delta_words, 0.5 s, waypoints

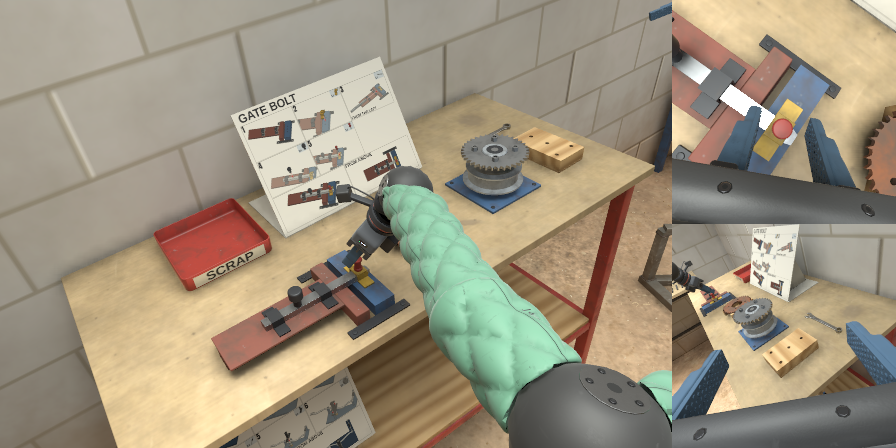R 715 475 1240, -96 27 -7, -5 8 100, 110. L -42 673 762, -46 84 30, 55 0 84, 42. Base. Camera 767, -7 62 78, 99 12 0

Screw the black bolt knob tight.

R right 0 tipaway 0 L right 27 up 105 near 17 open 23
